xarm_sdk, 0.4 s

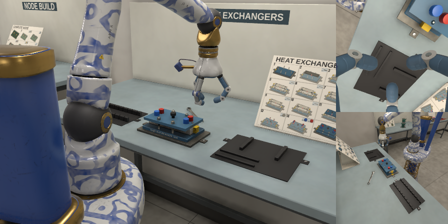R 394 -236 174, 0 0 -100, 93 -38 0, 44, tips 0 -30 132, 26 15 132, -26 15 132. Base. Camera -546 -354 496, 91 24 -35, 25 -97 -1
arm.set_servo_cartesian([394.0, -235.7, 173.7, 179.9, 0.2, 67.9])
arm.set_gripper_position(261)
arm.move_thumb(0.0, -29.9, 132.2)
arm.move_index(26.0, 14.7, 132.4)
arm.move_middle(-25.7, 15.2, 132.4)
base.move(0.0, 0.0, 0.0)

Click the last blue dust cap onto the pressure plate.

finish()
